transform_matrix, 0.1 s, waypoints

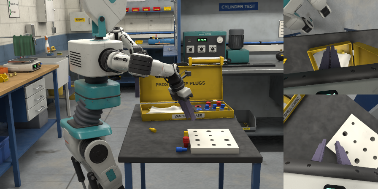R 363 -394 94, 42 -1 -91, -4 -100 0, 33. L 310 45 125, 0 0 -100, 49 87 0, 3. Base. Camera -621 -1687 576, 47 85 -22, 87 -49 -3
right matrix: 0.905 -0.037 0.425 0.363 -0.034 -0.999 -0.013 -0.394 0.425 -0.003 -0.905 0.094; gripper: 0.033
left matrix: -0.869 0.494 -0.002 0.310 0.494 0.869 -0.003 0.045 0.001 -0.004 -1.000 0.125; gripper: 0.003
base: 0.000 0.000 0.000

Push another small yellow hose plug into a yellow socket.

right matrix: 0.904 -0.053 0.425 0.308 -0.048 -0.999 -0.021 -0.432 0.426 -0.001 -0.905 0.074
left matrix: -0.869 0.494 -0.003 0.310 0.494 0.869 0.004 0.046 0.004 0.002 -1.000 0.126; gripper: 0.006
base: 0.001 0.000 0.000
